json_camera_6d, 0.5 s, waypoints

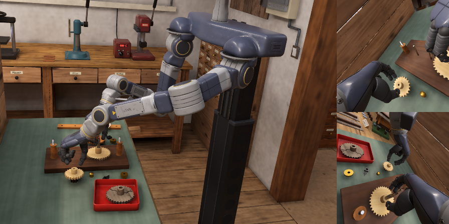R -279 108 1444, -9 93 36, -58 25 -77, 33, tips 15 23 124, 24 71 126, 6 70 125, -10 40 60, -21 40 54. L -337 176 1294, -9 92 38, 98 15 -13, 30, tips 15 -24 124, 24 -69 126, 7 -70 126, -10 -40 66, -22 -39 59. Base. Camera 777, 9 -92 -38
{"right": {"position": [-0.279, 0.108, 1.444], "rotation": [0.808, 0.277, -0.520, -0.583, 0.248, -0.774], "gripper": 0.033, "thumb": [0.015, 0.023, 0.124], "index": [0.024, 0.071, 0.126], "middle": [0.006, 0.070, 0.125], "ring": [-0.010, 0.040, 0.060], "little": [-0.021, 0.040, 0.054]}, "left": {"position": [-0.337, 0.176, 1.294], "rotation": [0.181, -0.356, 0.917, 0.979, 0.152, -0.134], "gripper": 0.030, "thumb": [0.015, -0.024, 0.124], "index": [0.024, -0.069, 0.126], "middle": [0.007, -0.070, 0.126], "ring": [-0.010, -0.040, 0.066], "little": [-0.022, -0.039, 0.059]}, "base": [0.000, 0.000, 0.000]}

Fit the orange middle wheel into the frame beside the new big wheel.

{"right": {"position": [-0.286, 0.035, 1.465], "rotation": [0.808, 0.278, -0.519, -0.583, 0.254, -0.772], "gripper": 0.028, "thumb": [0.015, 0.026, 0.124], "index": [0.024, 0.068, 0.126], "middle": [0.006, 0.069, 0.125], "ring": [-0.010, 0.040, 0.066], "little": [-0.022, 0.040, 0.059]}, "left": {"position": [-0.337, 0.177, 1.294], "rotation": [0.181, -0.356, 0.917, 0.979, 0.151, -0.134], "gripper": 0.030, "thumb": [0.015, -0.024, 0.124], "index": [0.024, -0.069, 0.126], "middle": [0.007, -0.069, 0.126], "ring": [-0.010, -0.040, 0.065], "little": [-0.021, -0.039, 0.059]}, "base": [0.000, 0.000, 0.000]}
